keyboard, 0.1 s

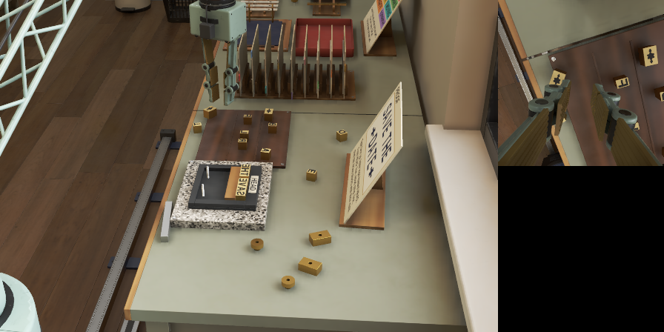R -90 845 1780, 0 100 -2, 86 -1 -50, 32. Base. Camera 923, -1 51 86, 100 2 0

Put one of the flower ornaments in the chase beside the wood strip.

> a4 w11 e4 x3
